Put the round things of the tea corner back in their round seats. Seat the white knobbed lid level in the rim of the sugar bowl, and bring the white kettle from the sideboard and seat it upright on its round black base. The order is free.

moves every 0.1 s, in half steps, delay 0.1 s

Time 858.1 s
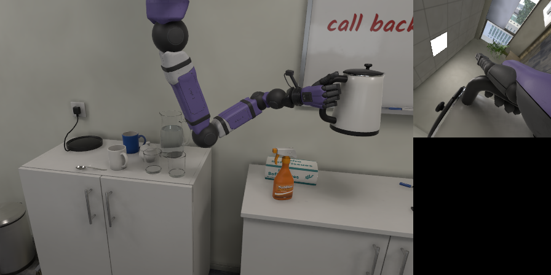C519 R610543503597476498496492400000t565596579i521540579m505532571r489530566l473534565e498593521

Rl500500498 B479529560
B478534566
B477538570
Rl500500498 B477543575
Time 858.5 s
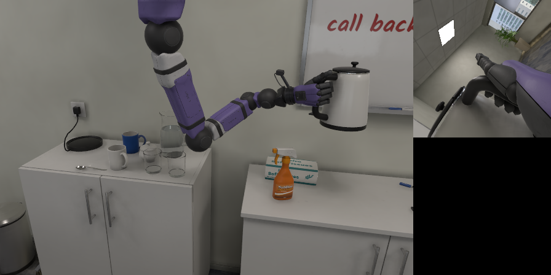C519 R606543512596476515513492401000t565596579i521540579m505532571r489530566l473534565e493593511

B478547579
B479551582
Rl500500498 B481554584
B485557586
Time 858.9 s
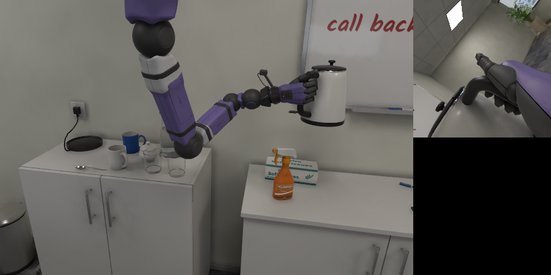C519 R593543522590476536535492407000t565596579i521540579m505532571r489530565l473534564e484593495

B488558587
R500494500502500496500l500500498 B491559588
B495559587
R502494502 B500558585
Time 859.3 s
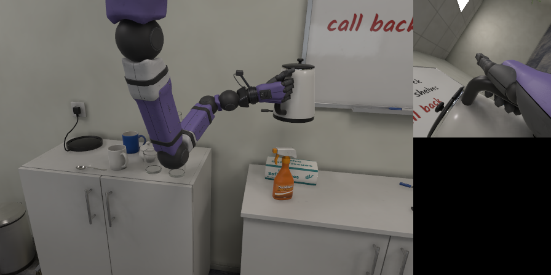C519 R571543529578476558558492419000t565596579i521540579m505532571r489530565l473533564e473593475

R502496502504498496500 B503555583
R502494502504498496500 B506552581
Rl500500498 B508549577
B510545572
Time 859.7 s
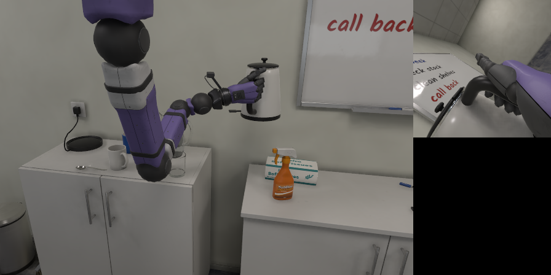C519 R544543531562476575576491435000t565596579i521540579m505532571r489530565l473533564e462593455

Ri501499493 B512540567
R502492504504500498500 B513535562
B512531556
R504492502504500498500 B512526549
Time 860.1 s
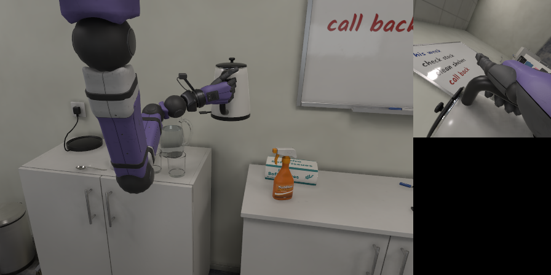C519 R518543529546477585586491450000t565596579i521539579m505532571r489530565l473533563e452593438

R502494502m501501493 B511521542
R500494504l500500498 B509517535
B507513527
B506509519
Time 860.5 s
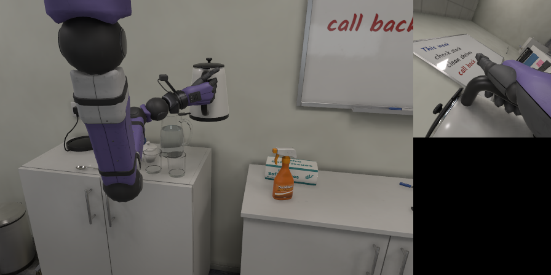C519 R502543527536477590592490461000t565596579i521539579m505532571r489530565l473533563e447593428

B504505511
R502494502506500502500 B501501506
B498497507
R502492504508500503500 B494493515
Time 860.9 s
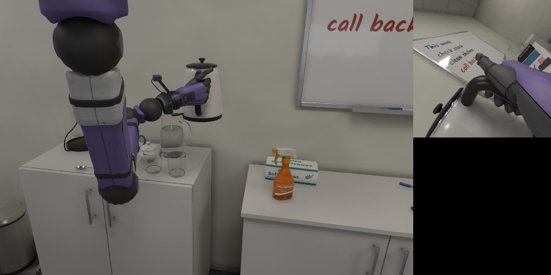C519 R497544526533477591593491464000t565596579i521539579m505532571r489530565l473533563e445593425

B491488526
B489483536
B485479545
B481476554
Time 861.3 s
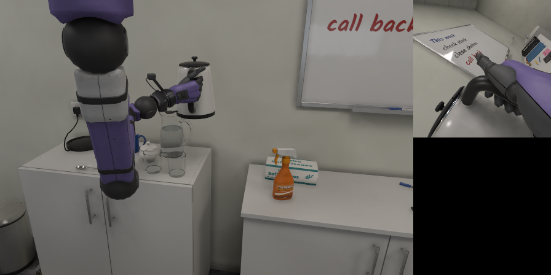C519 R487543537526476594595492471000t565596579i521539579m505532571r489530565l473533563e444593430

B477473561
B473470567
B469469573
B465468578
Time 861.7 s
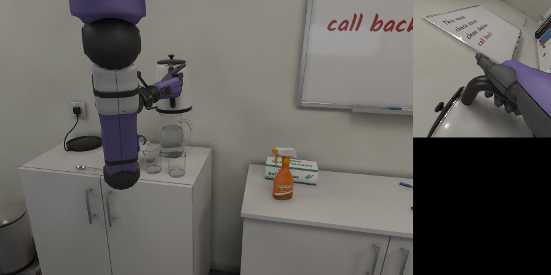C519 R466543556509476597599492489000t565596579i521539579m505532571r489530565l473533563e441593443

B461468581
B458470584
B455472585
B454474585
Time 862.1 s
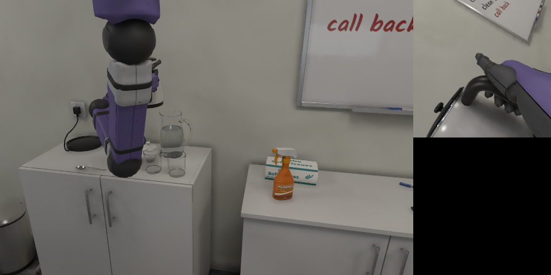C519 R436543576486476596599492513000t565596579i521539579m505532571r489530565l473533563e439593460

B453478583
B454482581
B455485578
R498494502504498502500l500500498 B458489573
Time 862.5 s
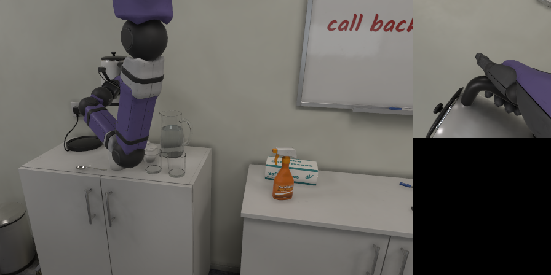C519 R408543588463476590593492536000t565596579i521539579m505532571r489530565l473533563e437593477

B461492567
R500496500504500502500 B466495560
R498494502 B470497553
B475498545
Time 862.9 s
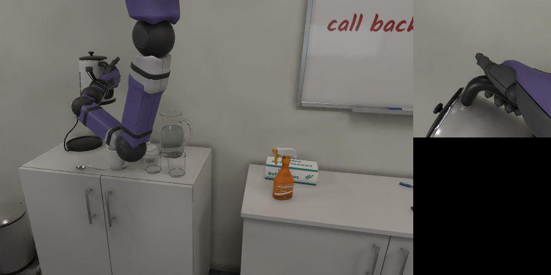C519 R387543592447476581584491553000t565596579i521539579m505532571r489530565l473533563e437593488

B480499536
B486500527
B491501517
hold
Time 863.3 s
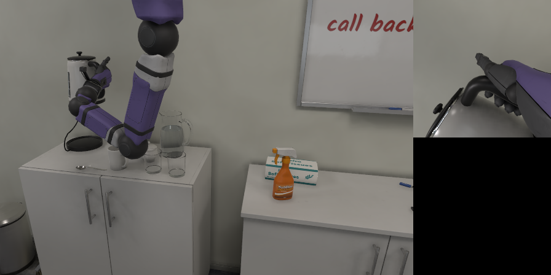C519 R377543592439476576579491561000t565596579i521539579m505532571r489530565l473533562e437593494

hold
hold
R498494502502500506500
R498494502
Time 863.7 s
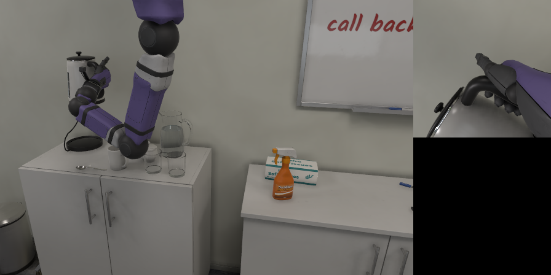C519 R377543591439476575579491561000t565596579i521539579m505532571r489530565l473533562e438593494

hold
R498492502500500506500
hold
hold
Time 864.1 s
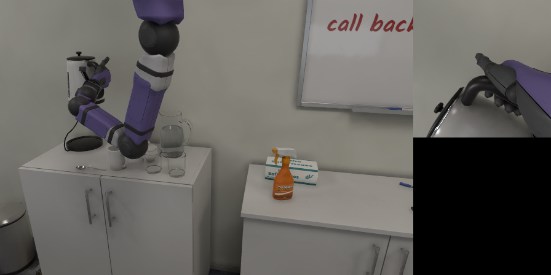C519 R377543591439477575579492561000t565596579i521539579m505532571r489530565l473533563e437593494

hold
R498496502
R498502502e498506502
R498514502e498520502
